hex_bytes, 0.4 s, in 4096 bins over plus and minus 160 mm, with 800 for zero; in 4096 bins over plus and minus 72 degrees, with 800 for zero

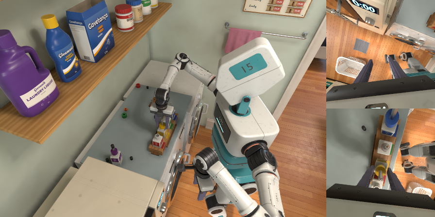R -20 978 824, 0 100 0, 95 0 -30, 50. L 141 882 376, 0 100 0, -14 0 99, 60. Base. Camera 1121, -1 71 71, 100 1 0

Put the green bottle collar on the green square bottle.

80380269E8008008009BF800800800800800800888800800800
